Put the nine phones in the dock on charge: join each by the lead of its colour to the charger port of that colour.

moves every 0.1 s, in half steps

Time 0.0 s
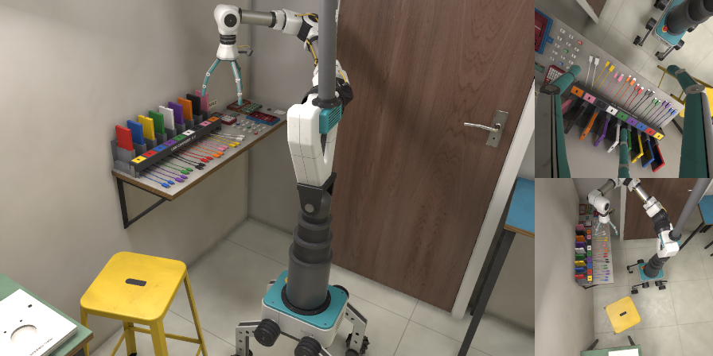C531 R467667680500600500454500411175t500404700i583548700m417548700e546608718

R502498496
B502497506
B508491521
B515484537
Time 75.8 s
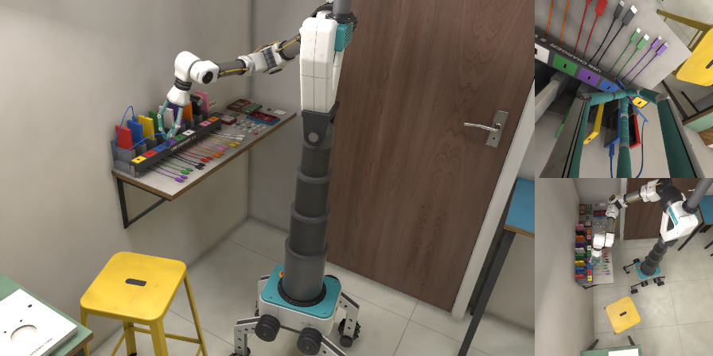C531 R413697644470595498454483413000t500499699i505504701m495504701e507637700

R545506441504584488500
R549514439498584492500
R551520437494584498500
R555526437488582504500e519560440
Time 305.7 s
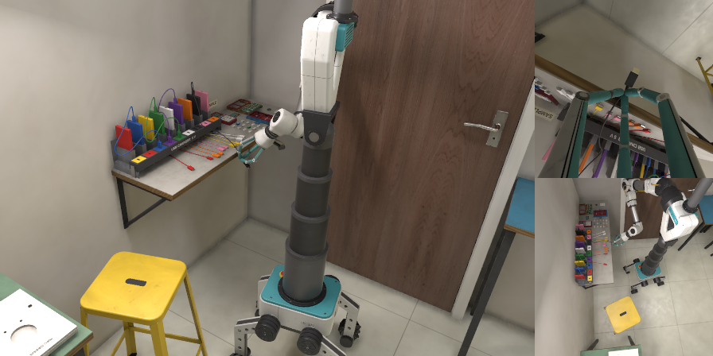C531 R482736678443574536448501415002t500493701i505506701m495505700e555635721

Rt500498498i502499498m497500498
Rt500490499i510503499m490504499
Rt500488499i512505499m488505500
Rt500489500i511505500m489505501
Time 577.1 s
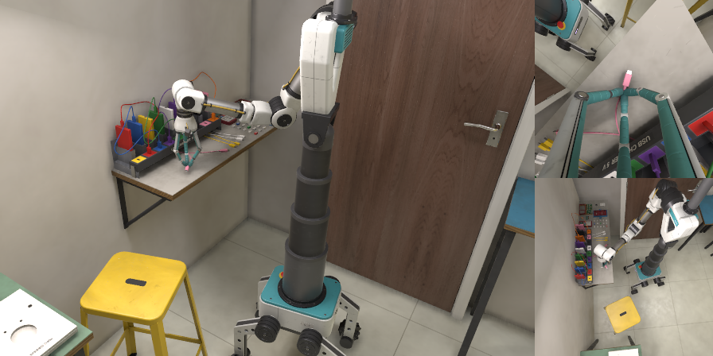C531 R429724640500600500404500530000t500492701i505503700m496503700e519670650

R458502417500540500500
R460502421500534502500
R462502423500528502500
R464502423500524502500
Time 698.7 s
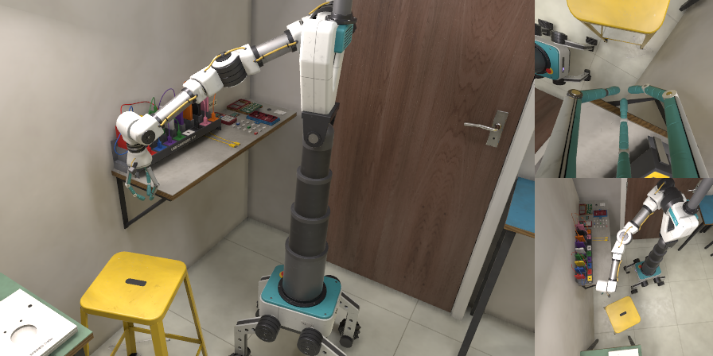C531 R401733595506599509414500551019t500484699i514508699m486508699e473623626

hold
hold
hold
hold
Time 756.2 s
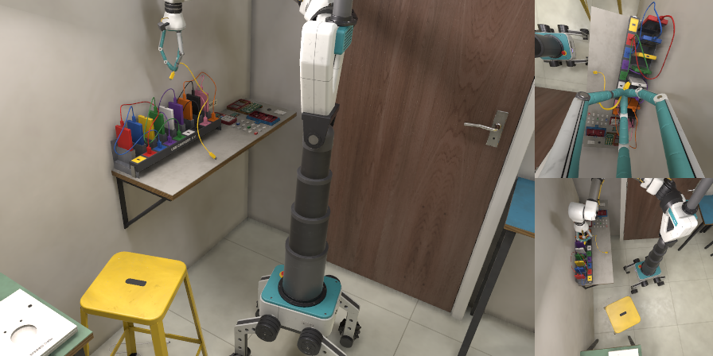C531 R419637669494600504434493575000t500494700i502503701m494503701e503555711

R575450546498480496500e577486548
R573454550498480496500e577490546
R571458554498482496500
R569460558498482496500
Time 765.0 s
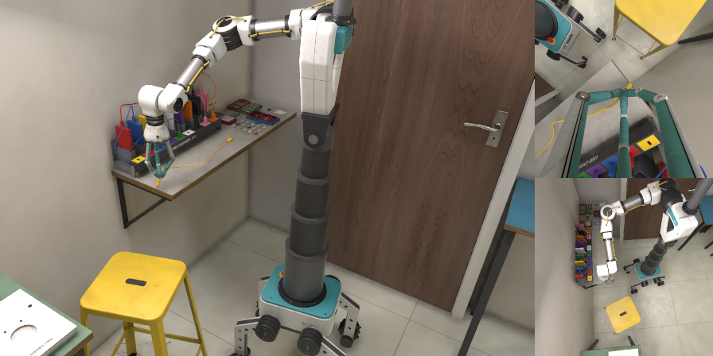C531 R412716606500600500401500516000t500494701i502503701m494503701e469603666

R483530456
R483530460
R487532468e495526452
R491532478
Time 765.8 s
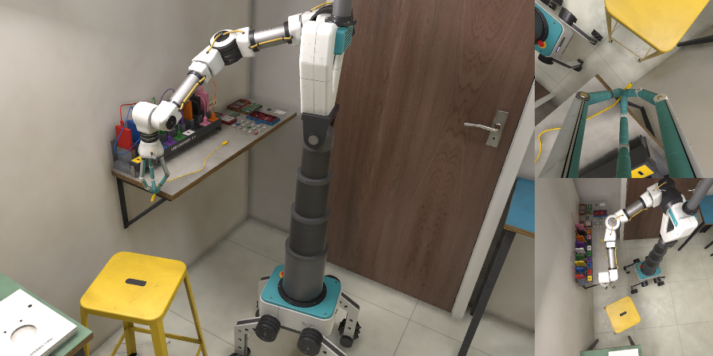C531 R408728598500600500401500516000t500494701i502503701m494503701e469613653

hold
hold
hold
hold
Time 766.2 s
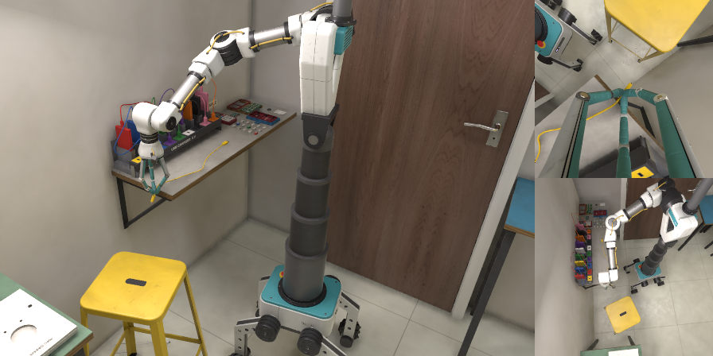C531 R407728598499600500401499516000t500494701i502503701m494503701e469613652

R502504498
R500510498
Rt500504498i496496497m506496497
Rt500496499i504501498m498501498
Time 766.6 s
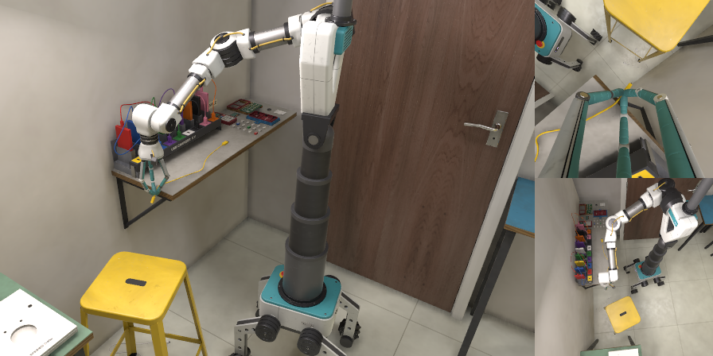C531 R407730598499600500401499516000t500493700i503503701m494503701e469614652

R502500496t500491499i510504499m493504499
Rt500491499i510505499m493504499
hold
Rt500498500
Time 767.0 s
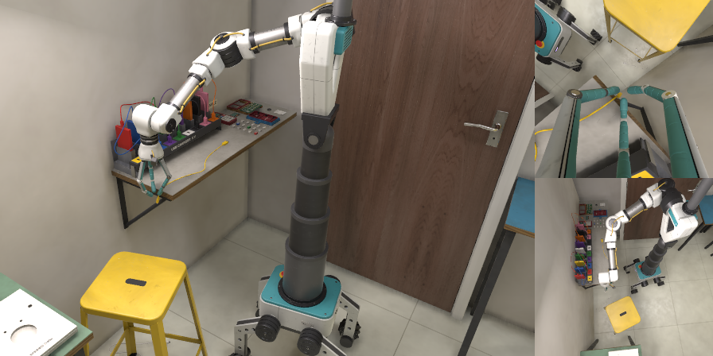C531 R407730597499600500401499516018t500484699i513508699m486508700e469614652

hold
Rt500501500
Rm501500500
hold
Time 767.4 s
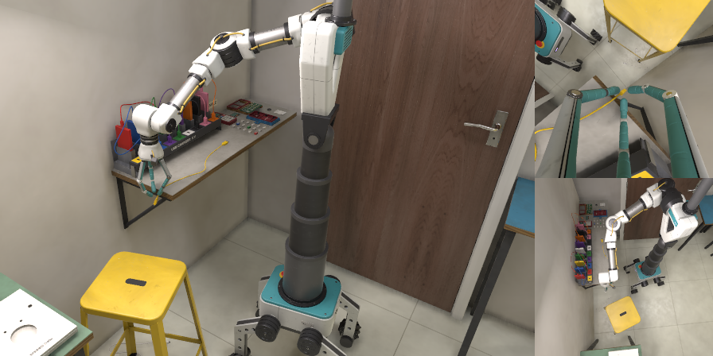C531 R407730597499600500401499516018t500485699i513508699m486508700e469614652

hold
hold
hold
hold
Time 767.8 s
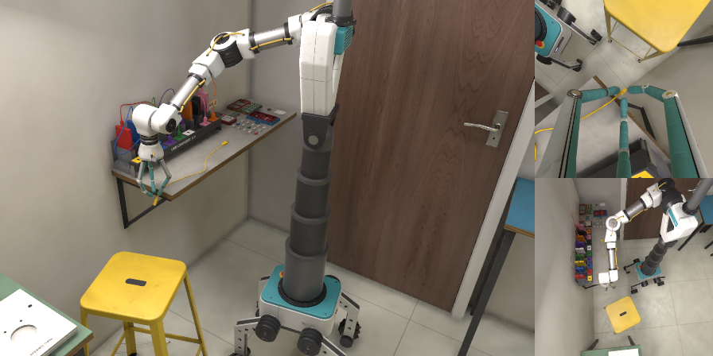C531 R407730597499600500401499516018t500485699i513508699m487508700e469614652

hold
R502482492
R504468486502502504500
R509462474506506510500
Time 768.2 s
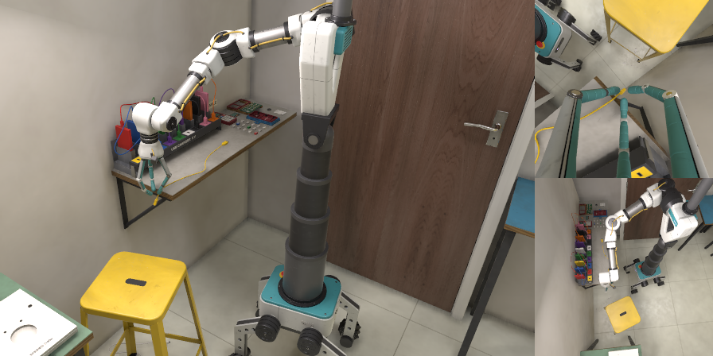C531 R407727596498600500401498516018t500485699i513508699m487508700e469613652

R517468466510510516500e490468496
R521476464510510518500
R519482468510508516500
hold
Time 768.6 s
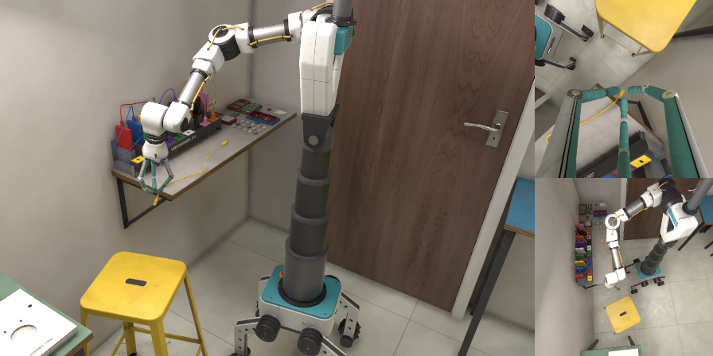C531 R409724592490599505403489521018t500485699i513508699m487508700e467608652

R506494488
hold
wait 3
R500498500
hold
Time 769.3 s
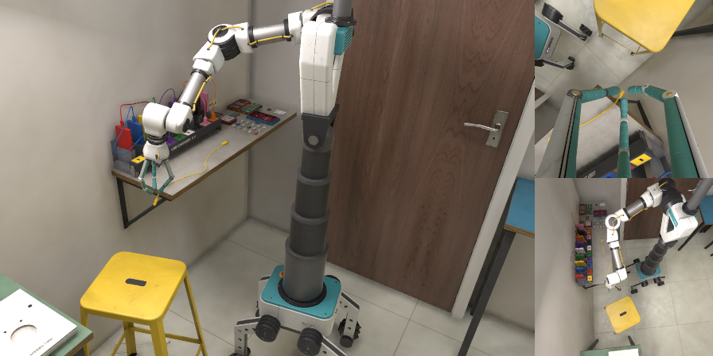C531 R410723591488599507403487521018t500485699i513508699m487508700e467608651

R500500502
hold
hold
R502498498
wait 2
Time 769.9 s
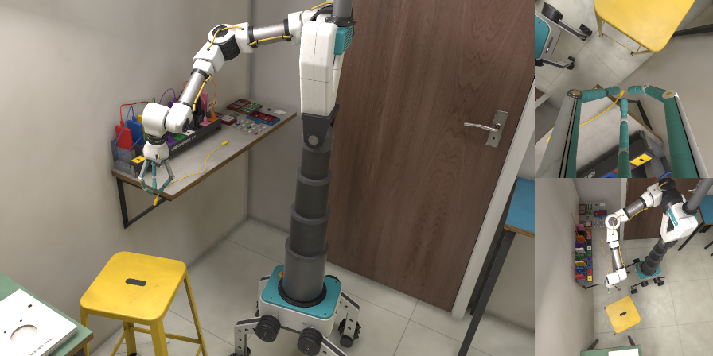C531 R410723591488599507403487521018t500485699i513508699m487508700e467608651

R500498500500502500500
R500498504 B500501502
R502498510 B499502504
R502498516500502500500 B499503506
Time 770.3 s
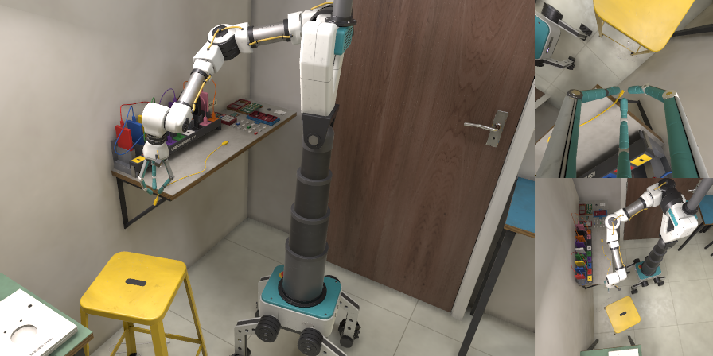C531 R410723591488599507403487522018t500485699i513508699m487508700e467608651

R501498522502504500500 B499503508
R501498530502506500500 B499504509
R501498538500506500500 B498505511
R503498544500506500500 B498506513
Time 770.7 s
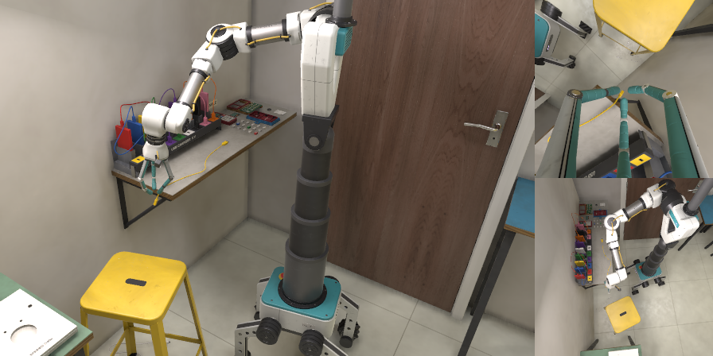C531 R410723590488599507403487522018t500485699i513508699m487508700e466607651

R503498548500508500500e505490540 B498506515
R503498554500508500500 B498507516
R503498560500508500500 B498507518
R504498566500510500500 B498508519
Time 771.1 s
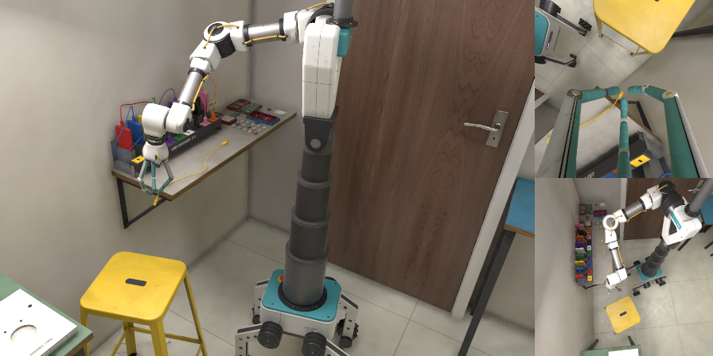C531 R410723590488599507403487521018t500485699i513508699m487508700e463606651

R504498570500510500500 B497509520
R502498576502512500500e511490556 B497509521
R504498576502512500500e511488556 B497509522
R504498580502512500500e513486560 B497510523
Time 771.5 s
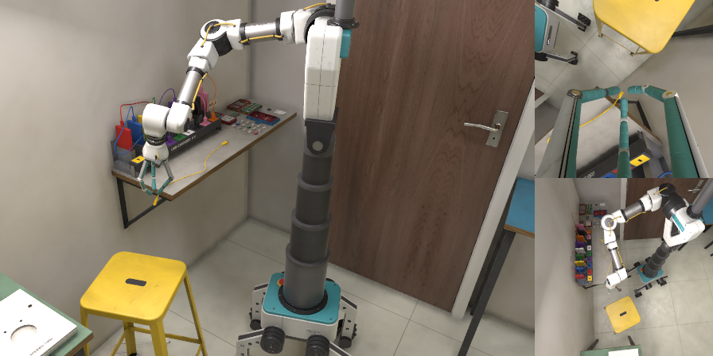C531 R410723590488599507403486521018t500485699i513508699m487508700e461604651

R504500584500512500500e513490562 B497510523
R504498584500512500500e514492564 B497510524
R504498586500512500500e516490566 B496510524
R504498586500512500500e516490564 B496511524
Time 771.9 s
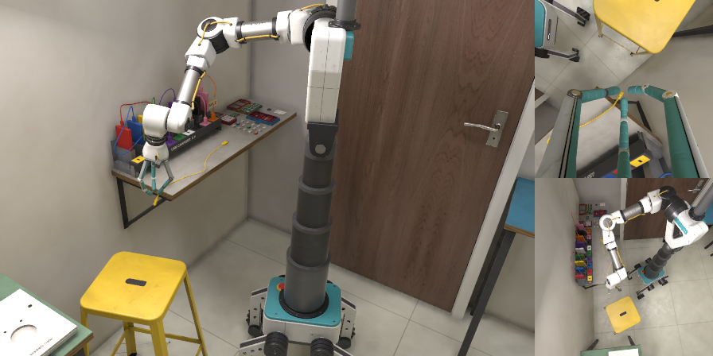C531 R410723590488599507403486521018t500485699i513508699m487508700e459602651

R504498586500512500500 B497511524
R504498584500512500500 B497510524
R502498582500512500500 B497510523
R504498582500512500500 B497510523
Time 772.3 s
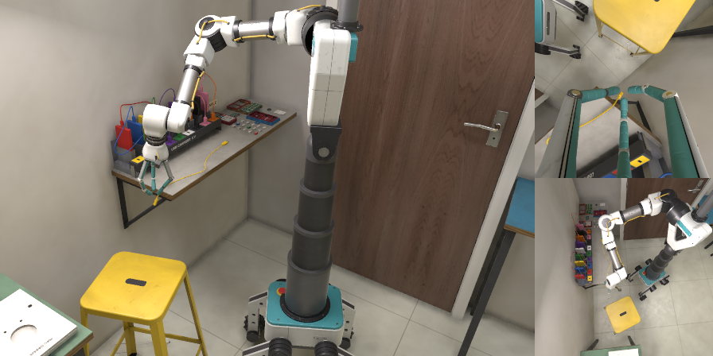C531 R409723589488599507403486521018t500485699i513508699m487508700e457601651

R504498580500512500500e517490554 B497509522
R504498576500512500500 B497509521
R504496572500512500500 B497508520
R504496570502510500500 B497508519
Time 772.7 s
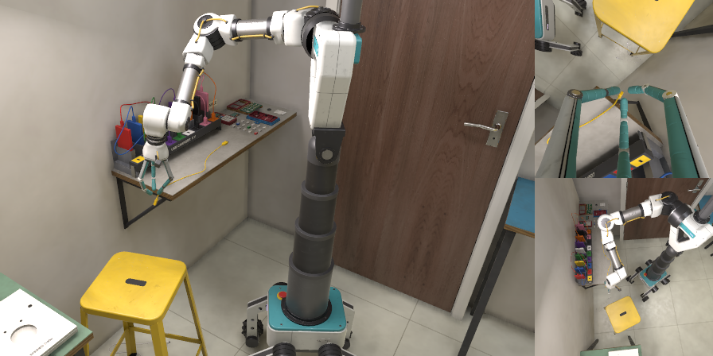C531 R410723590488599506403487522018t500485699i513508699m487508700e456599651

R504496564502510500500 B497508518
R503498560502508500500 B498507516
R503498552500508500500 B498506515
R503498548500508500500e513492534 B498505513
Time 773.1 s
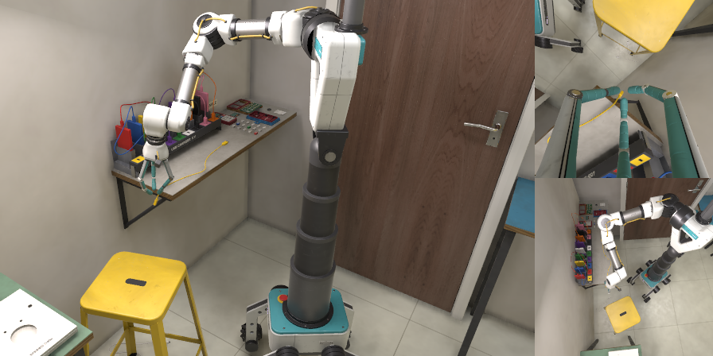C531 R410723590488599507403486521018t500485699i513508699m487508700e456598651

R503498542 B498505511
R503498534500506500500 B499504509
R503498528 B499504508
R501498522 B500503506
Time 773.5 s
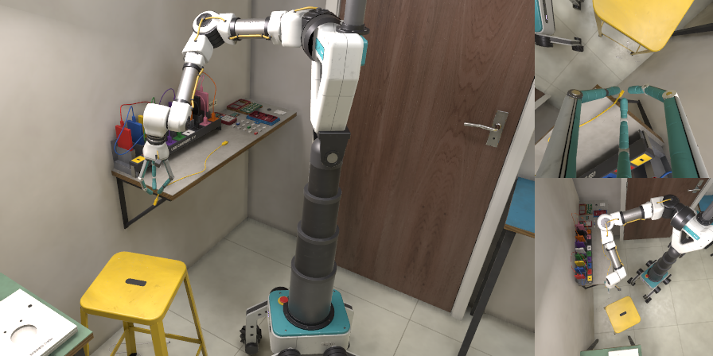C531 R410723591488599507403487522018t500485699i513508699m487508700e455597650

R504498514500502500500 B500502504
R502498508
hold
hold
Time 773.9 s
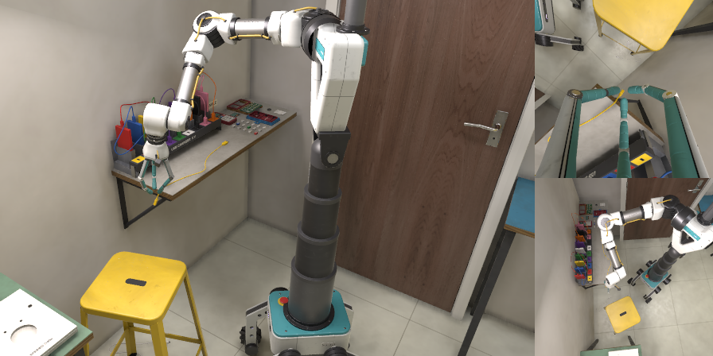C531 R410723591488599507403487522018t500485699i513508699m487508700e456597651

hold
hold
R500504496510502500500t500499500i501500500m499500500e494518482
R498510492522504503500e489534460
R496522488538508503500
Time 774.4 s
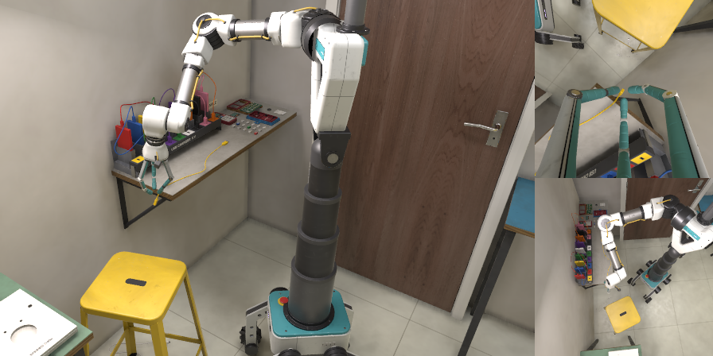C531 R409724592488599512404486523019t500484699i514508699m486508700e455599648

R490528484552510505500
R490536484564512506500e478576345
R490540486570512506500e494590332
R496540490568512506500e512602332
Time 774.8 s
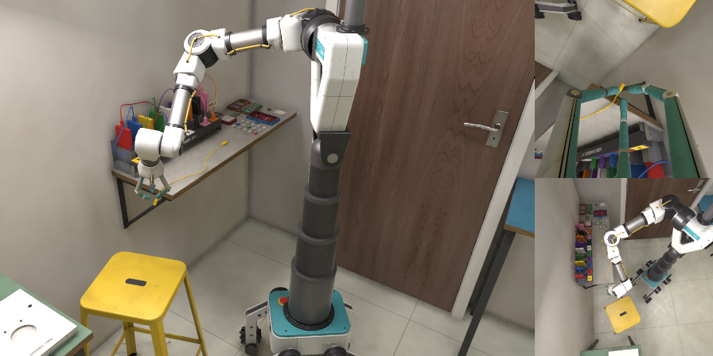C531 R407730592488589544405476522020t500484699i514508699m486508700e451610625

R498536494562512505500e532606345
R500528496550510505500e541594369
R502522498538506505500
R502510500524502505500
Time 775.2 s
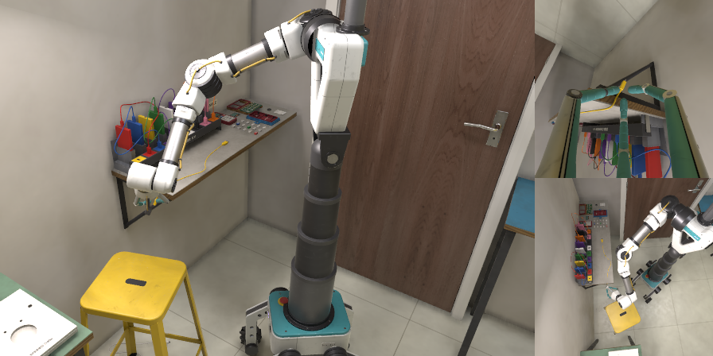C531 R407734593490571570407468519020t500484699i514508699m486508700e456626602

R502504500
R502498500504500502500
hold
hold
